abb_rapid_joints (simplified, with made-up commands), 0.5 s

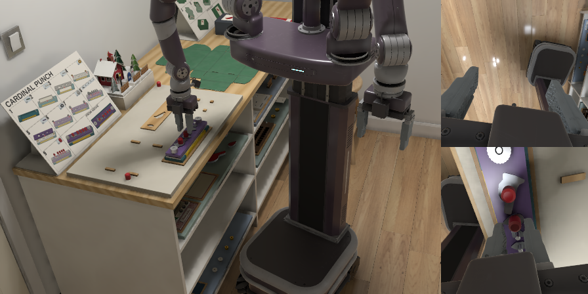R joints 25 36 50 103 -1 -9 -39, 287 -295 92, 1 0 -100, 25 -97 0, 27. L joints 38 21 15 103 0 42 -38, 364 424 340, 0 0 -100, 0 -100 0, 94. Torso joints 861. Base. Camera 1393 782 1048, -63 -53 -56, -60 80 -7
T_ROB_R: MoveAbsJ [25.4,36.0,50.0,102.6,-1.0,-9.1,-39.0], v10, fine, tool0;
T_ROB_R: g_MoveTo 26.5;
T_ROB_L: MoveAbsJ [37.9,20.8,14.6,102.5,0.0,42.1,-37.9], v10, fine, tool0;
T_ROB_L: g_MoveTo 94.0;
Set_torso [860.5];
Set_base [0.0,0.0,0.0];

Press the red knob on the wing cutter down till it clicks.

T_ROB_R: MoveAbsJ [25.3,35.9,50.0,102.7,-0.7,-8.9,-39.2], v10, fine, tool0;
T_ROB_R: g_MoveTo 0.0;
Set_base [0.0,0.1,0.0];
